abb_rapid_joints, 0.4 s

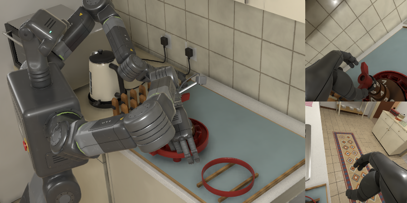R joints 142 53 -127 128 -80 115 -1, 329 -343 276, 26 -11 -96, -39 -92 0, 59, tips 15 10 125, 23 84 125, 6 83 126, -10 40 66, -22 39 59. L joints 124 14 -114 120 61 -85 119, 449 27 241, 30 6 -95, -93 -18 -31, 66, tips 18 -6 125, 24 -87 125, 6 -88 125, -10 -40 66, -21 -39 60. Torso joints 379. Base. Camera -188 -1380 1186, 31 79 -53, 91 -40 -7
T_ROB_R: MoveAbsJ [141.9,52.8,-127.1,127.7,-80.1,115.2,-1.5], vmax, fine, tool0;
T_ROB_R: g_MoveTo 58.5;
T_ROB_R: Set_thumb [14.7,9.9,124.6];
T_ROB_R: Set_index [23.3,83.7,125.5];
T_ROB_R: Set_middle [6.0,83.1,125.8];
T_ROB_R: Set_ring [-10.0,40.2,65.6];
T_ROB_R: Set_little [-21.6,38.9,59.2];
T_ROB_L: MoveAbsJ [123.9,14.4,-113.7,119.8,61.0,-85.2,119.3], vmax, fine, tool0;
T_ROB_L: g_MoveTo 66.0;
T_ROB_L: Set_thumb [17.7,-6.2,124.6];
T_ROB_L: Set_index [23.6,-86.9,125.4];
T_ROB_L: Set_middle [6.3,-87.5,125.3];
T_ROB_L: Set_ring [-9.9,-40.3,65.7];
T_ROB_L: Set_little [-21.4,-38.6,59.6];
Set_torso [378.6];
Set_base [0.0,0.0,0.0];

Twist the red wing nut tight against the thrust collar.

T_ROB_R: Set_thumb [14.7,10.2,124.6];
T_ROB_R: Set_middle [6.0,82.8,125.8];
T_ROB_R: Set_ring [-10.1,40.2,65.6];
T_ROB_R: Set_little [-21.1,39.0,58.9];
T_ROB_L: MoveAbsJ [124.0,15.4,-114.0,120.5,60.7,-85.1,118.9], vmax, fine, tool0;
T_ROB_L: g_MoveTo 67.9;
T_ROB_L: Set_thumb [14.1,-4.4,123.7];
T_ROB_L: Set_index [23.6,-86.8,125.4];
T_ROB_L: Set_middle [6.2,-87.8,125.3];
T_ROB_L: Set_ring [-10.0,-40.7,65.0];
T_ROB_L: Set_little [-21.0,-39.1,59.3];
Set_base [-0.1,-0.1,0.0];
